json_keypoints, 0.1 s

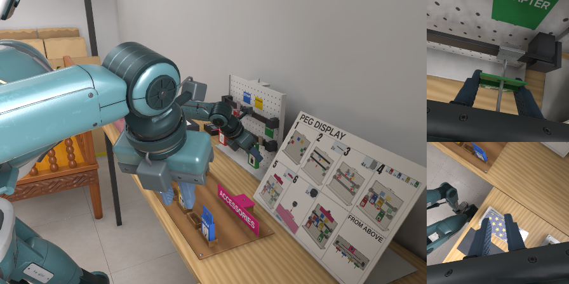R 306 -354 308, 25 34 -91, 79 -61 -1, 22. L 715 162 78, 62 6 -78, 9 -100 0, 51. Base. Camera 196 -765 574, 34 85 -39, 93 -37 0
{"right": {"points": [276.6, -394.3, 416.8, 289.6, -341.0, 308.0, 322.8, -366.9, 307.4]}, "left": {"points": [640.4, 154.7, 172.4, 717.8, 126.4, 78.4, 711.4, 196.7, 78.4]}, "base": [0.0, 0.0, 0.000]}

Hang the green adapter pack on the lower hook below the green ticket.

{"right": {"points": [276.6, -394.1, 416.8, 289.6, -340.8, 308.0, 322.8, -366.7, 307.5]}, "left": {"points": [640.7, 153.9, 172.3, 718.1, 119.0, 77.7, 710.5, 202.8, 77.9]}, "base": [-0.1, 0.2, 0.000]}
